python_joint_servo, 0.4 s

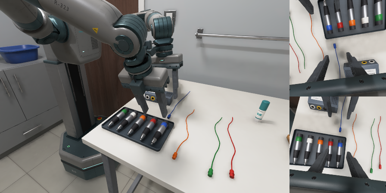R joints -55 135 30 86 142 -48 -76, 681 -362 107, 15 36 -92, 99 -13 11, 60. L joints 97 -16 -100 51 -86 80 -31, 688 -208 96, 16 -2 -99, -98 13 -16, 60. Torso joints 618. Camera 796 -748 377, -32 82 -47, 93 37 1
right.servo_j([-0.952, 2.350, 0.532, 1.506, 2.476, -0.841, -1.328])
right.gripper.move(0.060)
left.servo_j([1.689, -0.275, -1.742, 0.885, -1.499, 1.397, -0.544])
left.gripper.move(0.060)
torso.move(0.618)

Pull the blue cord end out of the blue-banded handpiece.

right.servo_j([-0.901, 2.328, 0.525, 1.524, 2.468, -0.885, -1.316])
left.servo_j([1.725, -0.237, -1.723, 0.962, -1.481, 1.423, -0.509])
